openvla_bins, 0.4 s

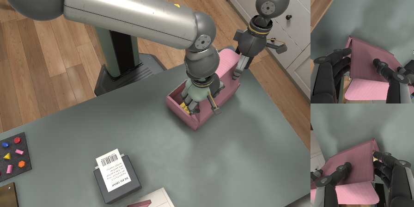R 152 -13 726, 21 35 91, -89 45 3, 51, tips 0 -35 145, 23 33 146, 0 34 147, -23 35 147. L 276 -115 769, -8 60 80, -44 70 -57, 51, tips 0 35 145, 23 -33 146, 0 -35 147, -23 -36 147. Base. Camera 835, 0 -42 -91

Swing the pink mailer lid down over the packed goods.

111 117 150 95 155 114 101 128 128 128 128 128 128 128 128 128 128 127 128 111 119 150 95 159 115 99 128 128 128 128 128 128 128 129 128 128 129 128 128 128 128
